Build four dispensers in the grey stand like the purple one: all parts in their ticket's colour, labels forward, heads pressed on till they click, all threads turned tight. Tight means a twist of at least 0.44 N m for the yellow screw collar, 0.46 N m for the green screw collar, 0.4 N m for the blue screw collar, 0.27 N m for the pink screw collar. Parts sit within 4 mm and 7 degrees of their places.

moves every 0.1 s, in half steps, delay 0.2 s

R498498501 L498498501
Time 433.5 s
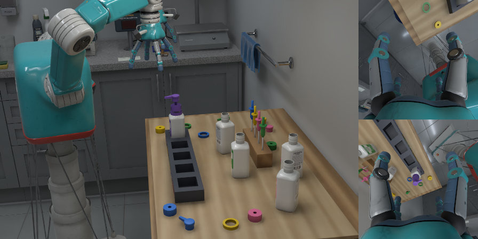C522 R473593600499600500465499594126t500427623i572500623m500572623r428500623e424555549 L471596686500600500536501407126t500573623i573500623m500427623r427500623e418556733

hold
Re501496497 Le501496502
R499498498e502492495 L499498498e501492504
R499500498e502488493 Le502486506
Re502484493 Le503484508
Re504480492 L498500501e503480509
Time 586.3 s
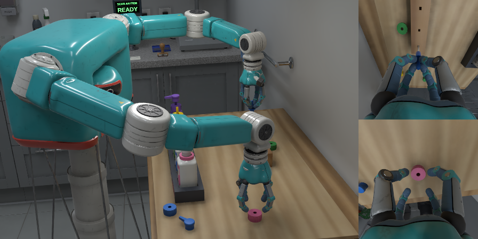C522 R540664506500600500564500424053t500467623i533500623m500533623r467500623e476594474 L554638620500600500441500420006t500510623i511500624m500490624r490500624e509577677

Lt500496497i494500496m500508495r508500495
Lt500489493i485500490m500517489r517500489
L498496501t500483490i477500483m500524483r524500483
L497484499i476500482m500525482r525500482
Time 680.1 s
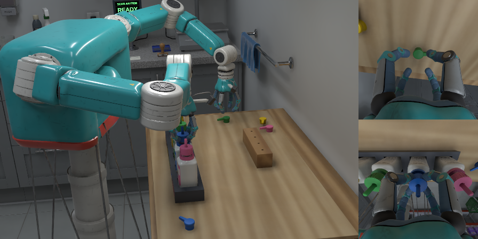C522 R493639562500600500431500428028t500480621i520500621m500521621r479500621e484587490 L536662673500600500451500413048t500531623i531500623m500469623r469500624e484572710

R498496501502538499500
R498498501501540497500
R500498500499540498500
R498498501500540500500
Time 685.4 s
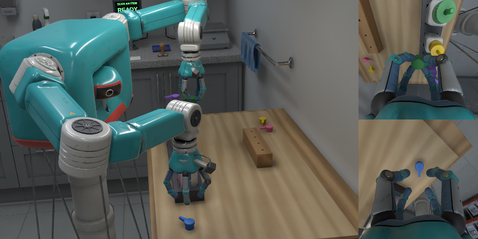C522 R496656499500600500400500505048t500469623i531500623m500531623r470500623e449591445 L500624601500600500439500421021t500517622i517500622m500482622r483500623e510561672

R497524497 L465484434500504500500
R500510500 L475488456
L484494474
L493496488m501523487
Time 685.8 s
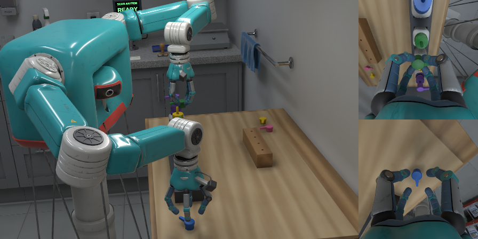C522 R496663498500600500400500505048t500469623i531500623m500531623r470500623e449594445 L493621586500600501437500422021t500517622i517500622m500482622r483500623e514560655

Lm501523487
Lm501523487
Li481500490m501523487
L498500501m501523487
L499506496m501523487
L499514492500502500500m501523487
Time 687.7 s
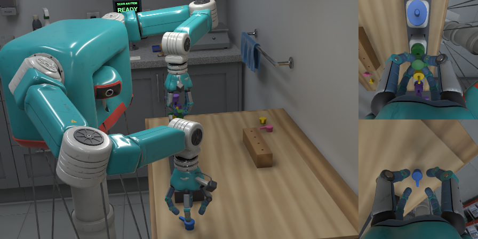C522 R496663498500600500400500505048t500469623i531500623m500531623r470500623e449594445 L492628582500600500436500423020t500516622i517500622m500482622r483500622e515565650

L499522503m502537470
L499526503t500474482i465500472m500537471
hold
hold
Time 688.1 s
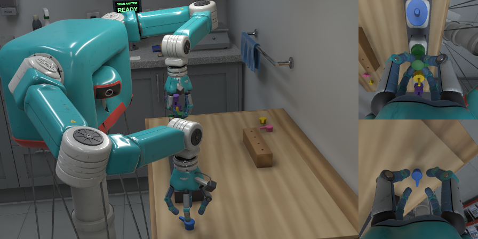C522 R496663498500600500400500505048t500469623i531500623m500531623r470500623e449594445 L492630582501600500436500424020t500516621i517500621m500482622r483500622e515566650

hold
R500504500 L498514501t500486492i480500489m500522488r522500488
R501512502 L499510503t500500499i499500500m500501500r501500500
R499520504500498500500 L498504501t500501500i501500500m500499500r499500500e501496502
R500524506 L498502501t500502500i502500500m500498500r498500500
R499524504 L498500501t500503500i503500500m500497500r497500500
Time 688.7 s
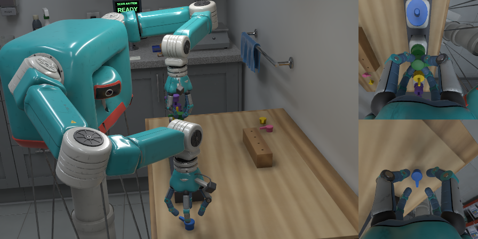C522 R496665499500600500400500505048t500469623i531500623m500531623r470500623e449596446 L492629582500600500436500424024t500518622i519500622m500481622r481500622e515565650

R498522501t500504500i495500500m500496500r503500500 Lt500507500i507500500m500494500r493500500
R498518501t500512500i488500500m500489500r511500500 Lt500509501i508500501m500492501r492500501
R498512501t500512500i488500500m500489500 Lt500506501i506500501m500494501
Rt500508500i494500500m500489500r511500500 Lt500503501m500497501
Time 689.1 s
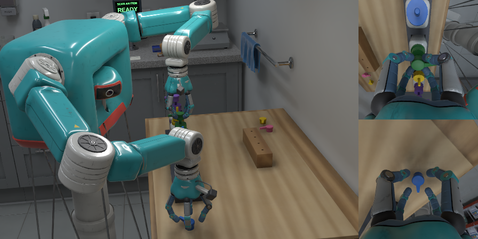C522 R496670499500600500400500504045t500471623i529500623m500529623r471500623e449599447 L492630583500600500436500423032t500522622i523500622m500477622r477500622e515565650

Rt500505500i494500500m500495500r505500500
Rt500501500i498500500
Rt500507497i490500496m500491496r508500497
Rt500512493i482500490m500483490r516500491
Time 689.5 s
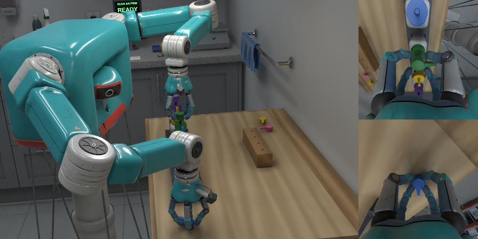C522 R496671499500600500400500504025t500481624i519500624m500520624r480500623e449599447 L492630582500600500436500423041t500527623i527500623m500472623r472500623e515565650

Rt500511494i484500492m500484492r515500492 Lt500501500
hold
Rr514500493
R500496500 L498496501
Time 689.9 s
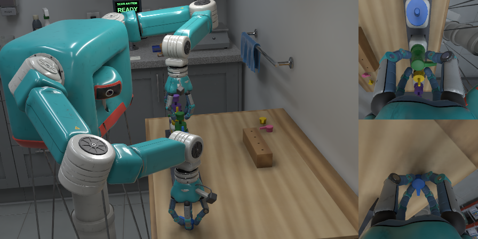C522 R496671499500600500400500504022t500483622i518500623m500518622r482500622e449599447 L492630582500600500436500423042t500528623i527500623m500472623r472500623e515565650

R498484501i485500492 L498486501
R497468503 L501470502t500502500i503500500m500498500r498500500
R494442506 L508452510
R490418514500498500500 L516442522500496500500
R484404525500494500500 L537450542500486500500
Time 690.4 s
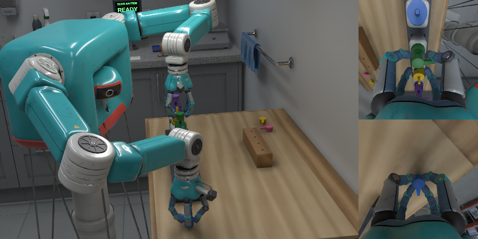C522 R496667500500600500400500504022t500483622i517500622m500518622r482500622e449596446 L493626583500600500436500423044t500529623i528500623m500472623r472500623e515562652

R478402538500488500500 L554468561500476500500
R474408550500480500500 L565492574500468500500
R471414560500474500500 L568510575500464500500
R470424569500468500500e544466527 L570520575500464500500
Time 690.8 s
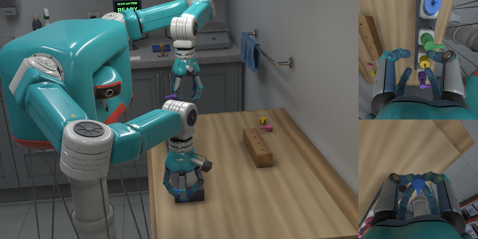C522 R492647506500600500400500498022t500483622i517500622m500518622r482500622e452588446 L502617593500600500446500416046t500530623i530500623m500471623r471500623e511559667

R472436574500464500500 L567526573500466500500
R477446578501462502500 L567532573500466500500
R482454579501462502500 L567534573500466500500
R490462578500464500500 L566536572501466497500e477510542
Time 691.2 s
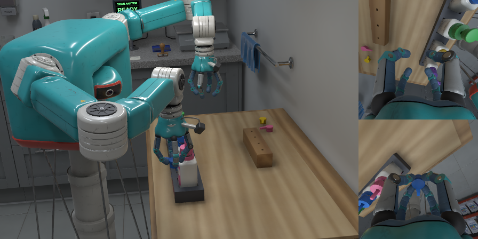C522 R486632520501600500404501474022t500483622i517500622m500518622r482500622e463582453 L517622609500600500470500405046t500530623i530500623m500470623r470500623e506562682

R495468579500464500500 L564538570501468497500
R499474579500464500500 L563540569500468500500
R505478579500464500500 L564542570500468500500
R512482579500464500500 L564542570500468500500
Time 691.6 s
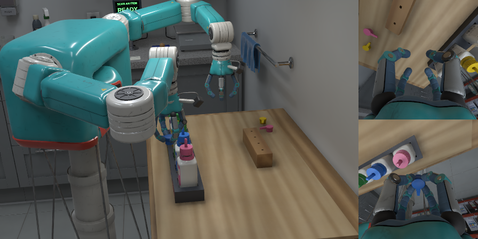C522 R485625537500600500415500448022t500483622i517500622m500518622r482500622e475579468 L532631624500600500494500400046t500530623i530500623m500470623r470500623e502565690

R517486577502464499500 L563544569499468498500
R518488568502470499500 L563544569499468498500
R518492555500478500500t500511495i485500493m499485493 L561546569500468500500
R512494540500488500500m499485493 L561546567502468499500
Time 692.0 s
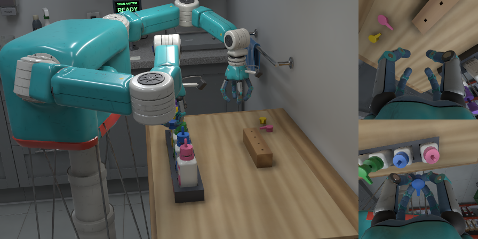C522 R488622554500600500431500427022t500483622i517500622m500518622r482500622e483577483 L546641639500600500519500402046t500530623i530500623m500470623r470500623e500571693

R510496526m499485493 L562548565501468497500
Rm499485493 L560546565499468498500
Rm499485493 L557544564500470500500
R498498501m499485493 L550540554500476500500
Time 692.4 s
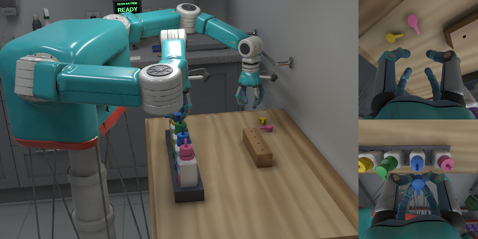C522 R491621561500600500437500422022t500483622i518500623m500518622r482500622e485576489 L559652654500600500542500409046t500530623i530500623m500470623r470500623e501577691

Rm499485493 L541532543501482497500
Rm499485493 L528522530
Rm499485493 L516510520
Rm499485493 L505504509500500500500
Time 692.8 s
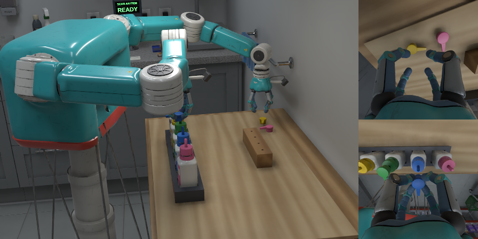C522 R491621561500600500437500422022t500483622i518500623m500518622r482500622e485576489 L570661666500600500556500417046t500530623i530500623m500470623r470500623e504584686

Rm498485493
Rm498485493
Rm498485493
Rm498485493
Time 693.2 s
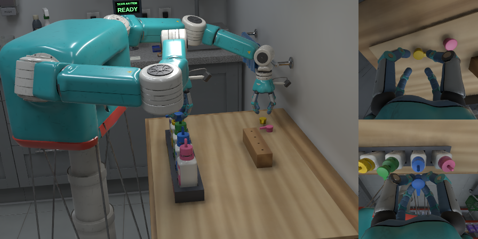C522 R491621561500600500437500422022t500483622i518500623m500518622r482500622e485577489 L571662667500600500556500417046t500530623i530500623m500470623r470500623e505585685

R503504501500502500500m498485493 L498496501
R509514501m498485493
R511520500500502500500m498485493
R511522500500502500500m498485493
R504518501m498485493
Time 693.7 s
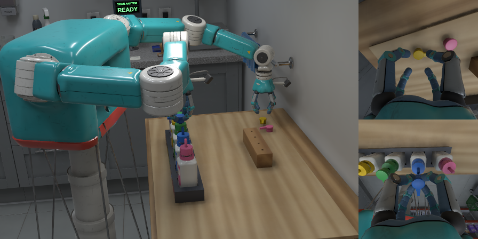C522 R493625561500600500436500423022t500483622i518500623m500518622r482500622e485578489 L571662667500600500556500417046t500530623i530500623m500470623r470500623e505585685

R501514502m498485493
R498506501m498485493
Rm498485493
Rt500512494i483500491m498482491r517500491
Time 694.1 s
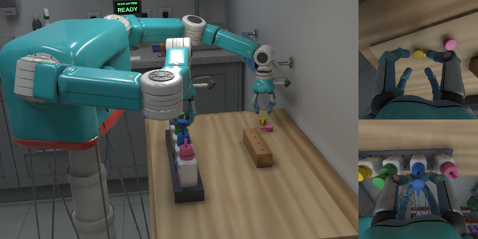C522 R494628562500600500436500424022t500483622i517500622m500518622r482500622e485580490 L571662667500600500556500417046t500530623i530500623m500470623r470500623e505585685

Rt500514492i481500489m498480489r519500489
Rt500518489i475500484m498474484r525500484
R498506501t500526482i465500473m498465472r534500473
R498512501t500527481i464500472m498464471r535500472
R498516501m498464471r535500472
R497518499i464500472m498464472
R497522499m498464472r535500473
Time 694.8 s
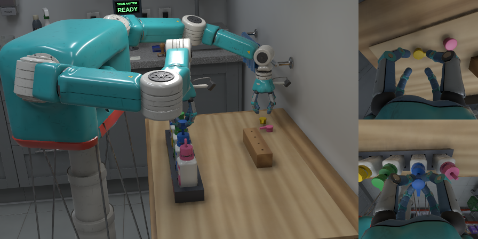C522 R494629562501600500436501424020t500484622i517500622m500518621r483500621e485581490 L571661667500600500556500417046t500530623i530500623m500470623r470500623e505585685

R497526499i463500470
hold
R497518499
hold
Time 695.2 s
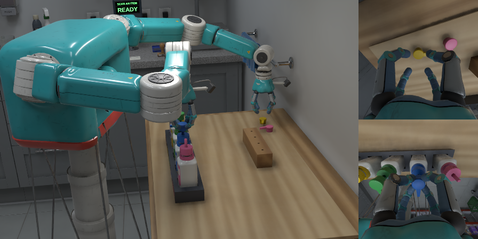C522 R493630562501600501436501424020t500484622i517500622m500518621r483500621e485581489 L571661667500600500556500417046t500530623i530500623m500470623r470500623e505585685

hold
R498514501t500514492i479500488m500479489r520500489 L500504500
R498508501t500500501i499500500m500499500r501500500 L502512499500502500500
R498504501t500499500i501500500m500501500r499500500 L502522499500504500500
R497500499t500498500i502500500m500502500r498500500 L500526500
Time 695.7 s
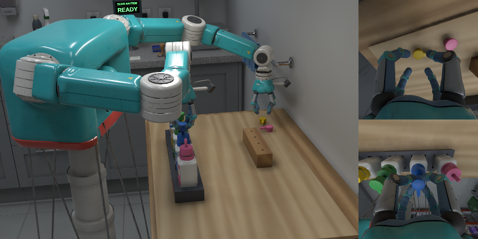C522 R493630562501600500436501424023t500483622i518500622m500519622r482500621e485581489 L571664667500600500555500417046t500530623i530500623m500470623r470500623e505586684

Rt500497499i503500500m500503500r497500500 L498528501500502500500
Rt500493500i507500500m500506500r493500500 L498524501t500496500i497500500m500505500r504500500
Rt500491501i508500501m500508501r491500501 L498518501t500489500i489500500m500512500r512500500
Rt500493501m500505501r494500501 L498510501t500489500m500512500r512500500
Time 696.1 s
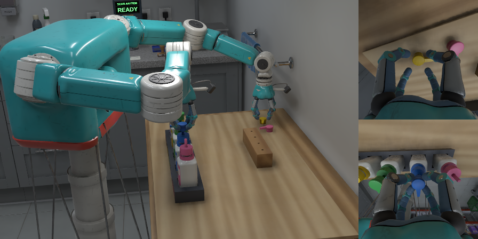C522 R493630562500600500436500424030t500479622i521500622m500522622r479500622e485582489 L571669667500600500554500416045t500529623i530500623m500471623r471500623e505589682

Rt500497501m500503501r497500501 L498504501i490500500m500506499r506500499
Rr499500501 Lt500495500i495500500m500505499r505500499
Lt500499499i498500499m500504498r504500498
Lt500493497i491500495m500513495r512500495
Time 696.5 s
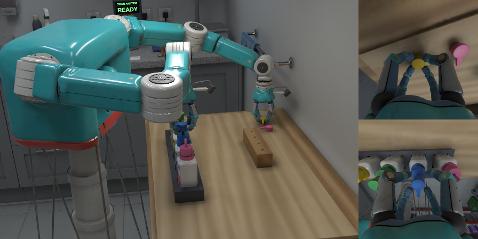C522 R493630562500600500436500424041t500473623i527500623m500527623r473500623e485581489 L571671667500600500554500416025t500519623i519500623m500480623r480500623e505590682

Lt500488494i483500491m500520490r519500491
Li484500492m500518491r517500492
R498494501 L498494501t500489495i486500493m500516492
R498482501 L497482499
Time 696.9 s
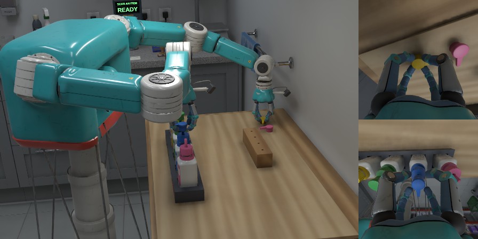C522 R493630562500600500436500424041t500473623i528500623m500527623r472500623e485581489 L571671667500600500554500416022t500518623i518500622m500483623r483500622e505590682

R497466499 L494464496
R495440487 L483440487500502500500
R491422469 L467420478500508500500
R483424442e480436445 L449414465500518500500e480434544
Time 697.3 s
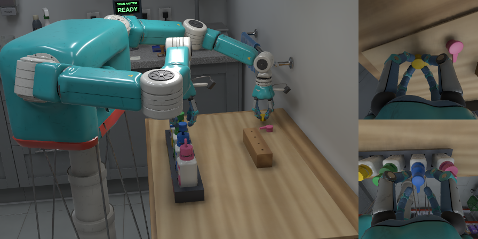C522 R493623560500600500435500424041t500473623i528500623m500527623r472500623e485577489 L570664665500600500554500416022t500518623i518500622m500483623r483500622e504586685

R478438416e466442419 L437418455500526500500
R476458400e453466406 L427428446500532500500
R476478392 L421436441500536500500t500488494i484500492m500518491r518500491
R476492392 L417446441501538502500t500486492i482500490m500521488r520500489
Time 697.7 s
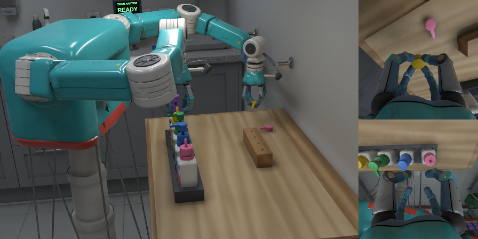C522 R490610544500600500435501424041t500473623i528500623m500527623r472500623e478567473 L558647656501600500538500408022t500518623i518500622m500483623r483500622e499573694

R476498392 L418446438498540501500t500485492i479500489m500523487r522500488
R475506390 L415454437498540501500t500487493i483500491m500520489r519500490
R475512390 L415458437501538502500t500489494i485500493m500517491r516500492
R476516392497500499500 L416462439501538502500t500490495i487500494m500516492r515500493
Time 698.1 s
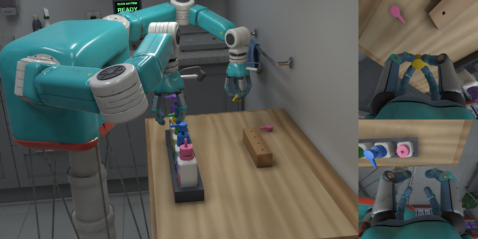C522 R485610521500600501435501424041t500473623i528500623m500527623r472500623e462567452 L540637643501600500510500400021t500517622i518500622m500483622r483500622e495566698

R477518391 L416464439500540500500
R476520392 L416466439500540500500i486500493
R475522396 L415468437501538502500
R479522408 L415470437499538503500e523484468
